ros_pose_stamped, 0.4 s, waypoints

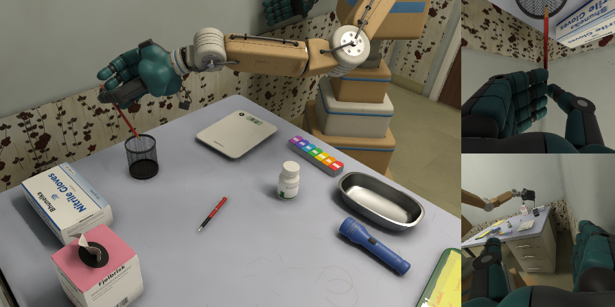R 284 -271 193, 50 86 -7, 81 -49 -33, 156, tips 0 -96 181, 43 93 184, 14 93 184, -14 93 184, -43 93 184. L 768 582 249, 90 -4 -44, 4 100 0, 0, tips 0 31 182, 43 8 168, 14 8 168, -14 8 168, -43 8 168. Camera 448 1404 714, 3 -79 -62, -100 -6 3
right_pose: {position: {x: 0.2839, y: -0.2713, z: 0.1935}, orientation: {x: -0.685, y: -0.254, z: -0.527, w: 0.435}}
right_gripper: {position: 0.1564}
right_thumb: {thumb_x: 0.0000, thumb_y: -0.0958, thumb_z: 0.1806}
right_index: {index_x: 0.0427, index_y: 0.0929, index_z: 0.1837}
right_middle: {middle_x: 0.0142, middle_y: 0.0929, middle_z: 0.1837}
right_ring: {ring_x: -0.0142, ring_y: 0.0929, ring_z: 0.1837}
right_little: {little_x: -0.0427, little_y: 0.0929, little_z: 0.1837}
left_pose: {position: {x: 0.7676, y: 0.5825, z: 0.2491}, orientation: {x: 0.020, y: 0.849, z: -0.011, w: 0.528}}
left_gripper: {position: 0.0000}
left_thumb: {thumb_x: 0.0000, thumb_y: 0.0313, thumb_z: 0.1821}
left_index: {index_x: 0.0427, index_y: 0.0082, index_z: 0.1683}
left_middle: {middle_x: 0.0142, middle_y: 0.0082, middle_z: 0.1682}
left_ring: {ring_x: -0.0142, ring_y: 0.0081, ring_z: 0.1683}
left_little: {little_x: -0.0427, little_y: 0.0082, little_z: 0.1682}

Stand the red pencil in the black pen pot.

right_pose: {position: {x: 0.2838, y: -0.2714, z: 0.1934}, orientation: {x: -0.685, y: -0.254, z: -0.527, w: 0.435}}
left_pose: {position: {x: 0.7555, y: 0.5850, z: 0.2024}, orientation: {x: 0.020, y: 0.849, z: -0.011, w: 0.527}}
left_gripper: {position: 0.0003}
left_thumb: {thumb_x: 0.0000, thumb_y: 0.0266, thumb_z: 0.1811}
left_index: {index_x: 0.0427, index_y: 0.0100, index_z: 0.1673}
left_middle: {middle_x: 0.0142, middle_y: 0.0100, middle_z: 0.1673}
left_ring: {ring_x: -0.0142, ring_y: 0.0100, ring_z: 0.1673}
left_little: {little_x: -0.0427, little_y: 0.0100, little_z: 0.1673}
